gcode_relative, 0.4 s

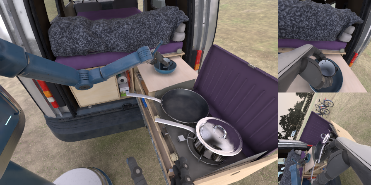R 591 -166 1172, 9 99 -5, 90 -10 -42, 136, tips 21 -16 175, 30 148 177, 6 149 178, -18 150 173, -40 147 146. L 905 533 1070, 75 3 -66, 5 -100 1, 73, tips 23 -18 177, 34 -111 178, 9 -112 178, -15 -61 79, -31 -59 72. Camera 519 -280 1565, 16 72 -68, 97 -25 -4

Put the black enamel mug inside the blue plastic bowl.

T2 G91 G1 X0.3 Y0.4 Z-0.6 A0.0 B0.0 C0.0 S78.2
T2 M100 (thumb) -1.2 16.3 1.1
T2 M100 (index) 0.2 -9.6 1.0
T2 M100 (middle) 0.1 -10.7 1.1
